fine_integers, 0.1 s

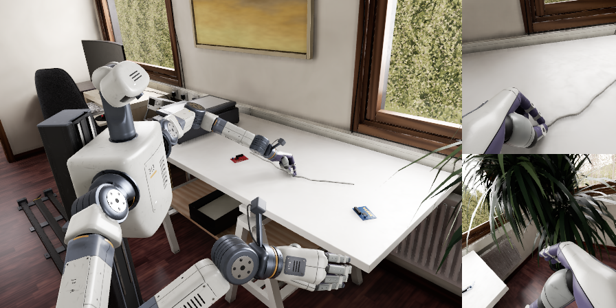R 565 -256 995, 31 76 -57, 94 -35 5, 96, tips 15 -12 123, 21 106 124, 4 106 125, -13 107 122, -28 104 102. L 540 560 754, 44 -24 -87, -49 -87 0, 0, tips 16 -41 124, 16 -54 125, 6 -44 66, -10 -42 59, -21 -41 53. Base. Camera 493 -858 1526, -15 89 -42, 99 13 -7
56494,-25608,99529,-19651,-14063,-10708,9600,1494,-1202,12307,2112,10564,12424,394,10632,12533,-1255,10667,12163,-2815,10435,10223,54028,56008,75443,28242,-7369,7541,0,1631,-4137,12354,1647,-5443,12506,611,-4437,6574,-1013,-4167,5861,-2147,-4061,5286,0,0,0

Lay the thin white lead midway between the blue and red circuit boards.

56503,-25608,99519,-19650,-14062,-10707,9600,1492,-1200,12307,2112,10562,12425,393,10631,12533,-1256,10666,12164,-2815,10434,10224,53997,50923,75330,28200,-7371,7518,0,1591,-4329,12279,1693,-5253,12398,608,-4443,6586,-1017,-4173,5915,-2102,-4066,5382,-1,-2,3
